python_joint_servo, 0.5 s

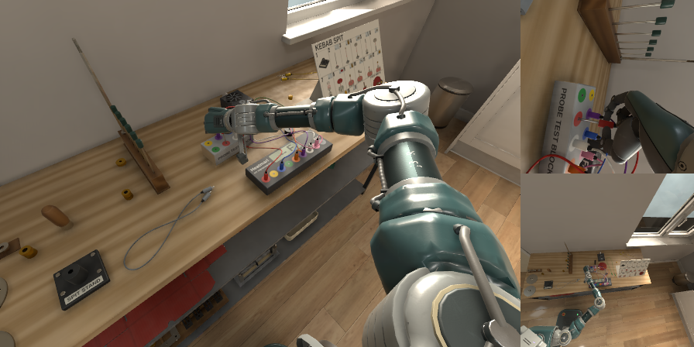R joints 85 49 -107 82 32 -21 4, 733 -254 100, 64 -41 -65, 53 85 0, 1, tips 16 34 107, 23 55 108, 6 45 63, -10 43 55, -22 42 51. Torso joints 641. Base. Camera 122 -43 599, 56 -33 -76, -51 -86 0
arm.servo_j([1.487, 0.860, -1.873, 1.424, 0.559, -0.363, 0.067])
arm.gripper.move(0.001)
arm.move_thumb(0.016, 0.034, 0.107)
arm.move_index(0.023, 0.055, 0.108)
arm.move_middle(0.006, 0.045, 0.063)
arm.move_ring(-0.010, 0.043, 0.055)
arm.move_little(-0.022, 0.042, 0.051)
torso.move(0.641)
base.move(0.000, 0.000, 0.000)

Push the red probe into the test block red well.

arm.servo_j([1.486, 0.864, -1.873, 1.430, 0.557, -0.367, 0.067])
arm.gripper.move(0.000)
arm.move_thumb(0.019, 0.052, 0.096)
arm.move_index(0.023, 0.040, 0.097)
arm.move_middle(0.006, 0.046, 0.062)
arm.move_ring(-0.011, 0.044, 0.056)
base.move(0.000, 0.000, -0.001)
